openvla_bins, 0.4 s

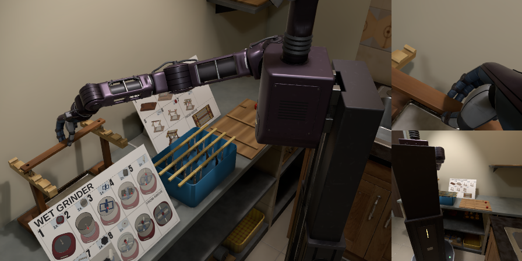R -409 31 1271, -17 91 39, -78 -36 51, 20, tips 13 21 105, 20 53 106, 5 54 106, -8 36 47, -18 35 43. Base. Camera 1079, 1 -80 -60

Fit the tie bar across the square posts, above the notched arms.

129 128 128 128 128 128 14 128 128 128 128 128 128 128 128 128 128 128 128 128 128 128 128 128 128
